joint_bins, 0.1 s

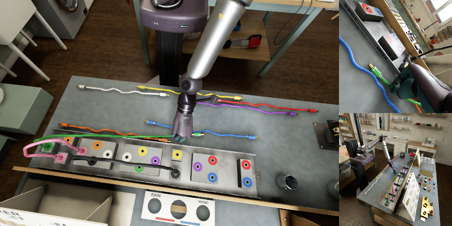R joints -49 65 -36 105 -22 -16 49, 562 128 877, 4 -20 -98, 98 18 0, 0, tips 15 38 125, 16 54 126, 7 43 74, -10 40 66, -21 39 59. Torso joints 804. Base. Camera 754 101 1506, -41 -5 -91, -13 99 1

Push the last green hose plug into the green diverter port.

128 128 128 128 128 128 128 0 129 130 127 129 126 126 128 128 127 128 128 128 128 128 127 128 128 128 128
